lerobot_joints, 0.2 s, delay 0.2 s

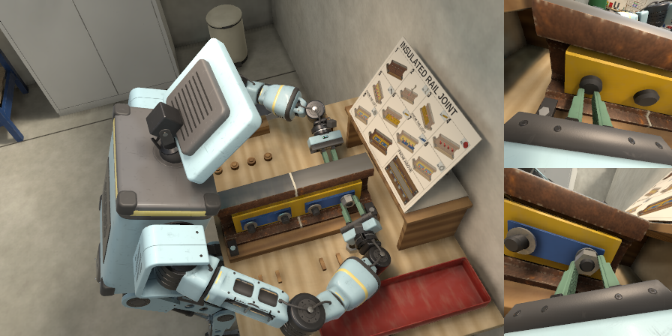R joints 88 33 -84 64 -6 59 -144, 583 -67 98, 0 100 0, 85 0 53, 36. L joints 91 38 -76 77 -46 52 -76, 580 78 97, 1 -90 -43, -100 -2 1, 16. Torso joints 408. Base. Camera 252 -766 1316, 4 61 -79, 97 -22 -12
{"right_j1.pos": 88.4, "right_j2.pos": 33.1, "right_j3.pos": -84.0, "right_j4.pos": 64.4, "right_j5.pos": -5.7, "right_j6.pos": 58.8, "right_j7.pos": -143.6, "right_grip.pos": 33, "left_j1.pos": 91.4, "left_j2.pos": 37.7, "left_j3.pos": -76.0, "left_j4.pos": 77.5, "left_j5.pos": -46.2, "left_j6.pos": 52.2, "left_j7.pos": -76.5, "left_grip.pos": 14, "t1.pos": 408.4, "forward.pos": 0.0, "left.pos": 0.0, "turn_left.pos": 0.0}

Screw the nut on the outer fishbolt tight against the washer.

{"right_j1.pos": 90.8, "right_j2.pos": 33.5, "right_j3.pos": -89.2, "right_j4.pos": 65.1, "right_j5.pos": -0.7, "right_j6.pos": 58.9, "right_j7.pos": -119.8, "right_grip.pos": 27, "left_j1.pos": 91.5, "left_j2.pos": 37.2, "left_j3.pos": -76.2, "left_j4.pos": 77.8, "left_j5.pos": -46.4, "left_j6.pos": 51.7, "left_j7.pos": -76.1, "left_grip.pos": 14, "t1.pos": 408.2, "forward.pos": 0.0, "left.pos": -0.1, "turn_left.pos": 0.0}
